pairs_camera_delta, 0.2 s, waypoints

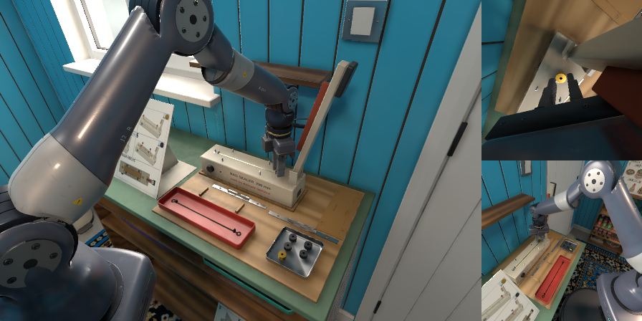R 109 25 799, 6 81 59, 25 56 -79, 24. Base. Camera 600, -6 -81 -59

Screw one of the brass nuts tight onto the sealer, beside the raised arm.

position x=+1 y=+0 z=+1 rotation rx=+0.5 ry=+7.6 rz=+5.6 grip=-8 | base forward=+0 left=+0 turn_left=+0.0
